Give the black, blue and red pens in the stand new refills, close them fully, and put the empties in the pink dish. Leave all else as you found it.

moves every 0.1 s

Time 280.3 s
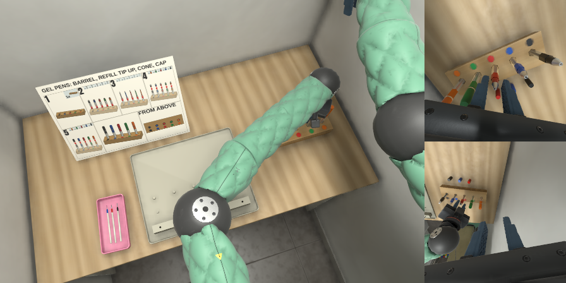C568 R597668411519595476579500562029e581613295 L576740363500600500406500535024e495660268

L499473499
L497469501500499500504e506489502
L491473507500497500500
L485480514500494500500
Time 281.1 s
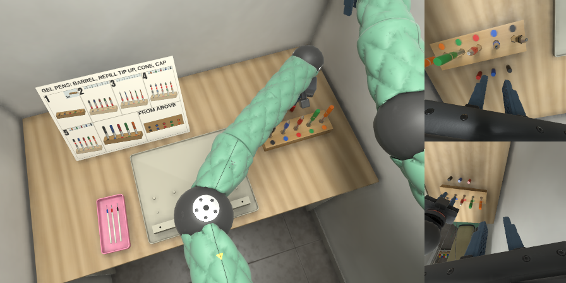C568 R597669411519595476579500562029e581613295 L562734375500600499401500515028e496657268

L470543511501489500500e513531503
L475541507501491500500e514532502
L483533503501493500500e515528502
L489521500501496500500
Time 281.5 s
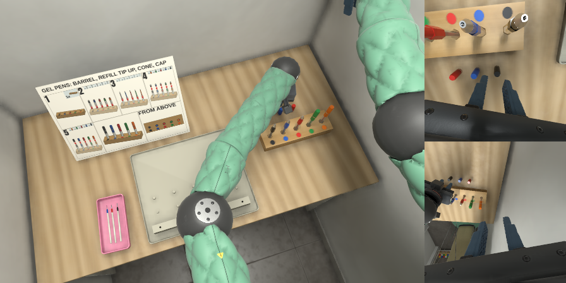C568 R597668411519595476579500562029e581613295 L553751379500600500400500502028e496666268

L495509499
hold
L500498498
hold
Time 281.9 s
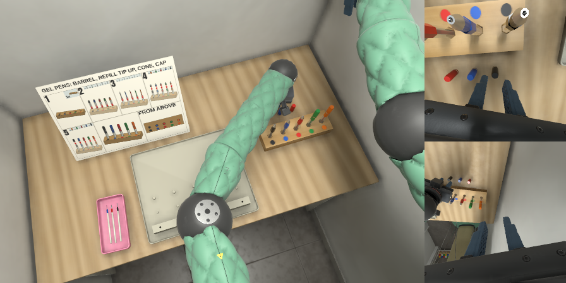C568 R597668411519595476579500562029e581613295 L552752379500600500400500502028e496667267

L499500498
L500505499
L500512498500499500500
L500518498
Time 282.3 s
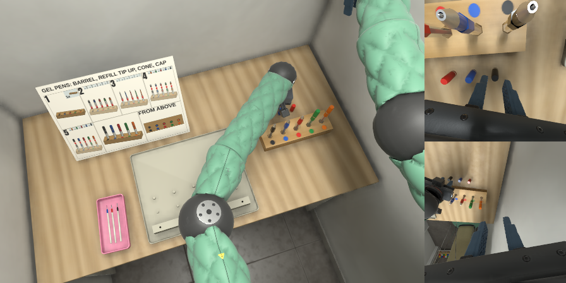C568 R597668411519595476579500562029e581613295 L552757379500600500400500501028e497669267

L500521498
L500519498
L500515498
L499507498
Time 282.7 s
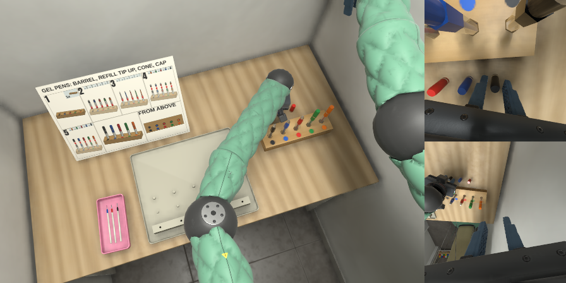C568 R597668411519595476579500562029e581613295 L552765379500600500400500501028e499675267

hold
hold
L500498499500500500472
L500498499
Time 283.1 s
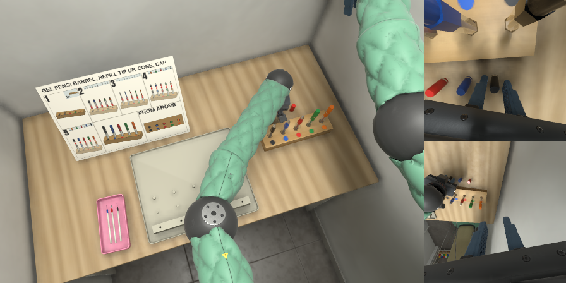C568 R597668411519595476579500562029e581613295 L552765379500600500400500501028e499675267

hold
hold
hold
hold
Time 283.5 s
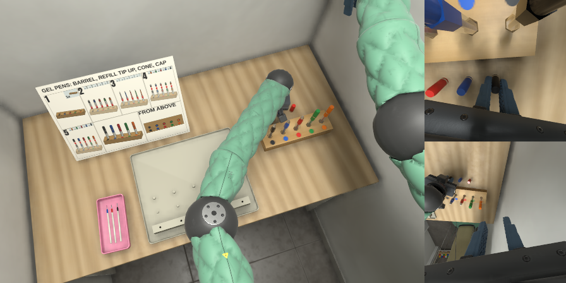C568 R597668411519595476579500562029e581613295 L552765379500600500400500501014e499675267

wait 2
L500497498
L500491498e514501504
L500484498
L499480499
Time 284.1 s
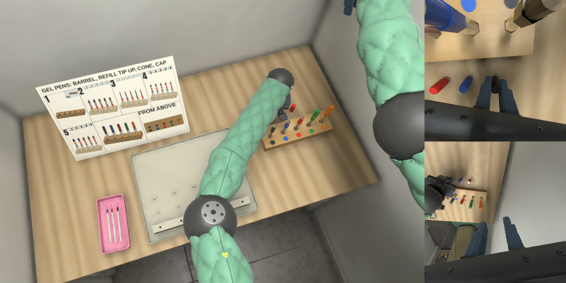C568 R597668411519595476579500562029e581613295 L552762379500600500400500501014e498673267

L500482498
L499487498
hold
L499498499
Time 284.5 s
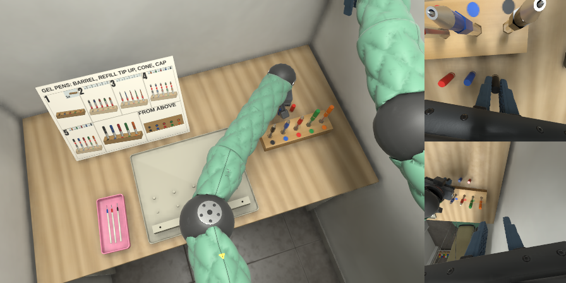C568 R597668411519595476579500562029e581613295 L552757379500600500400500501014e497670267

hold
L500497498
L499490497
L497480495
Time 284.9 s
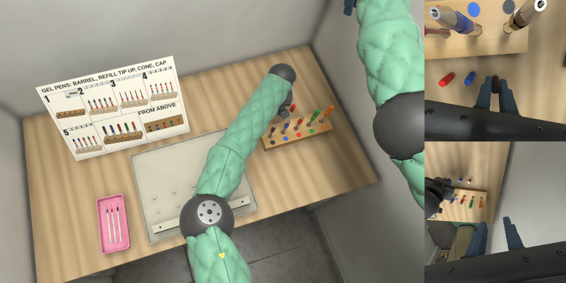C568 R597669411519595475579500562029e581613295 L552756379500600500400500501014e497670267

L495465491e496487501
L496454487e491479500
L496445482e485475497
L497444476e482477495
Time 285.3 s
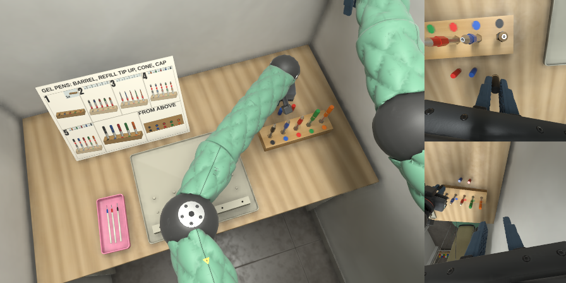C568 R597668411519595476579500562029e581613295 L550739374500600500400500501014e487658265

L500450470e479480491
L503462466e481485492
L504478467
L505494471
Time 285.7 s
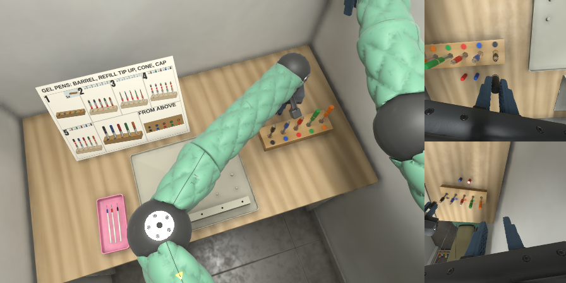C568 R597668411519595476579500562029e581613295 L551723361500600501400500501014e475648260

L504505482
L502511490
L500508496
L500502498
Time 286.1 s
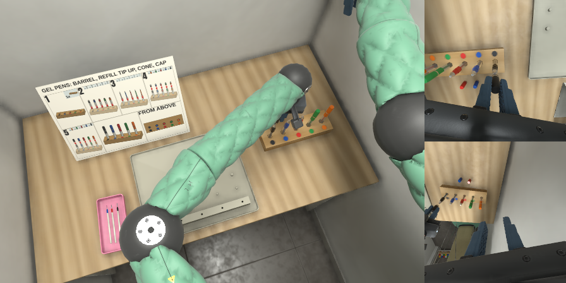C568 R597669411519595475579500562029e581613295 L551726356500600500400500501014e472650258

hold
hold
L500498498
L500500498
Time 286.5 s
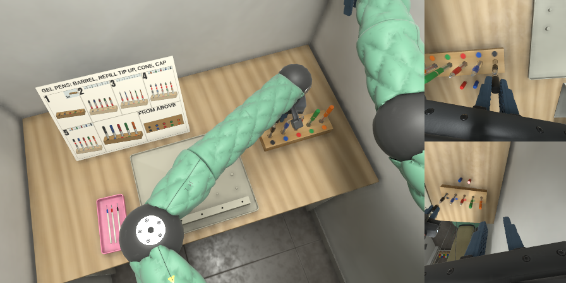C568 R597668411519595476579500562029e581613295 L552726356500600500400500501014e472650258

L500506499
L500513499
L500518499e510516506
L500520499e509515504
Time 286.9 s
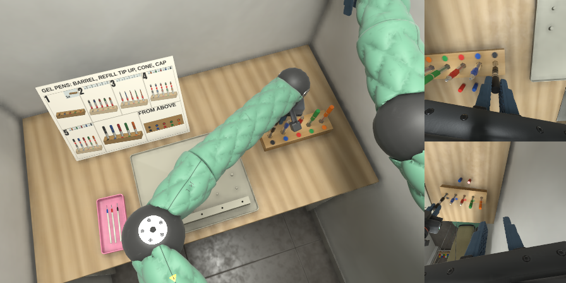C568 R597668411519595476579500562029e581614295 L552732356500600500400500501014e473653259

L500518499
L500513499
L500513497
L499508498
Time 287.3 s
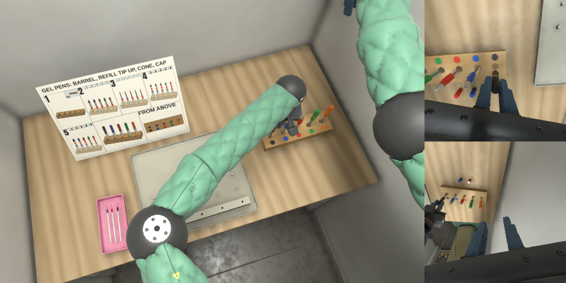C568 R597669411519595476579500562029e581613295 L552739356500600500400500501014e474657259

L499506499
L500505499
L500501498
L500497498
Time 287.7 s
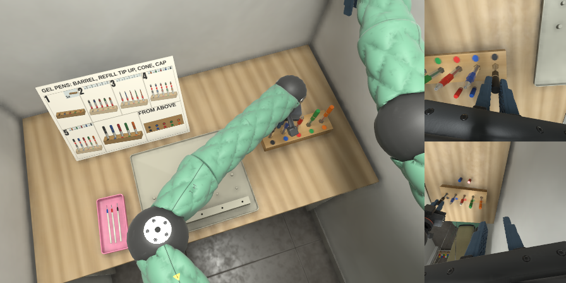C568 R597668411519595476579500562029e581613296 L552739356500600500400500501014e474657259

L500492499
L500489498
L500490498
hold
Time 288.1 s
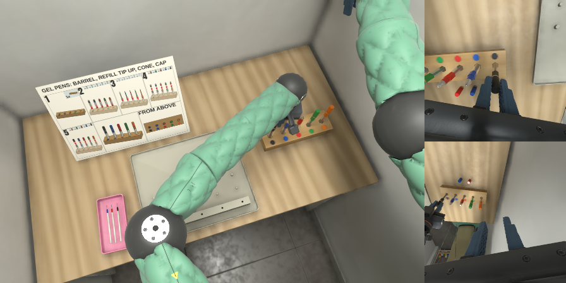C568 R597669411519595475579500562029e581612295 L552736356500600500400500501014e473656259

hold
hold
hold
hold
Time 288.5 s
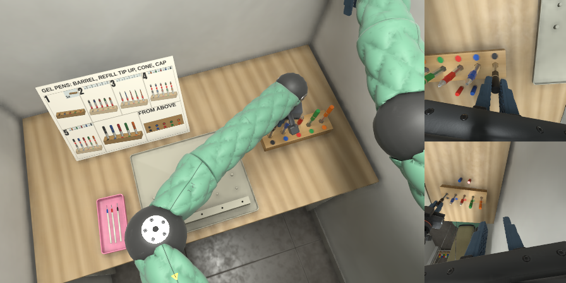C568 R597668411519595476579500562029e581613295 L552736356500600500400500501014e473656259

hold
hold
hold
L500501498
L500504499
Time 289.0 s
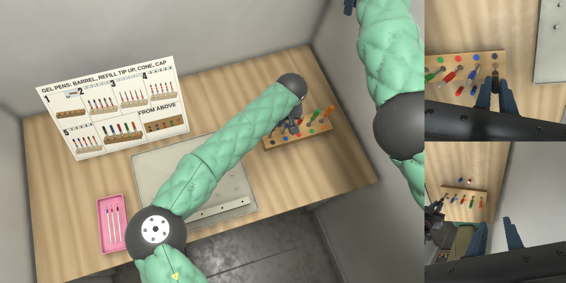C568 R597668411519595476579500562029e581612295 L552736356500600500400500501014e473656259

L500505499
L500504499500500500515
L500502498500500500514
hold
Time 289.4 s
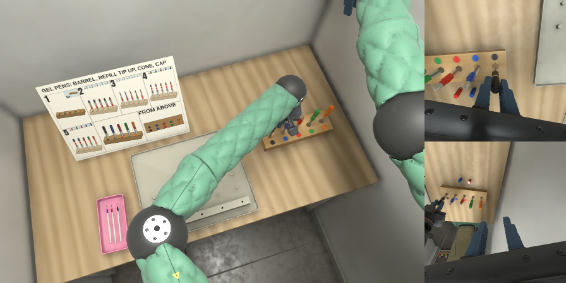C568 R597668411519595476579500562029e581613295 L552739356500600500400500501026e474657259

hold
L500497499
L500490499e506499503
L500482499
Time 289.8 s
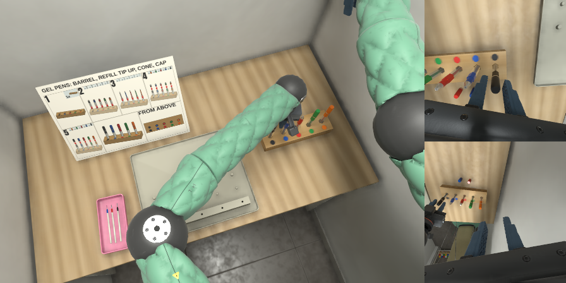C568 R597668411519595476579500562029e581613295 L552738356500600500400500501028e474656259

L500474500
L500472501
L500477508
L501486517
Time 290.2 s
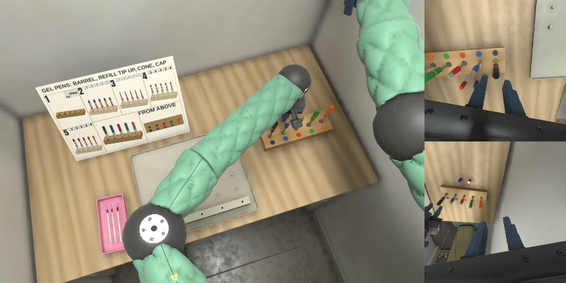C568 R597668411519595476579500562029e581613295 L552727358500600500400500501028e474652259

L505500528e534508516
Re514516514 L509513536
L513527537
L517540533
